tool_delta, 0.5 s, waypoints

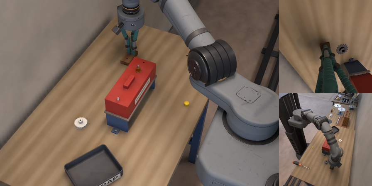R -29 1028 1163, 0 100 0, 99 0 10, 8. Base. Camera 1059, 0 74 67, 100 0 0

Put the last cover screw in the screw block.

R500500499500500500515 B500500500
